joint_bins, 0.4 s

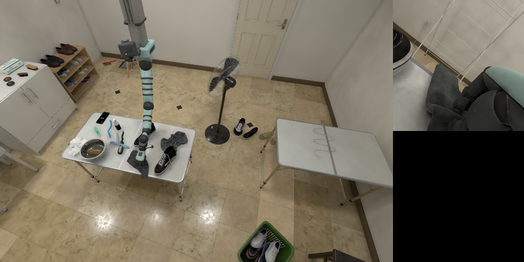R joints -13 30 50 10 -30 2, 674 123 27, 21 1 -98, 98 3 21, 4, tips 15 36 125, 21 55 126, 5 56 125, -12 43 56, -28 40 51. Torso joints 264. Base. Camera 1321 748 1563, -59 -12 -80, -22 98 1

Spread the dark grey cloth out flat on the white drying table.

125 107 162 132 115 126 0 128 128 128 128 128 128 128 128 128 128 128 128 128 128 128 128 128 128 128
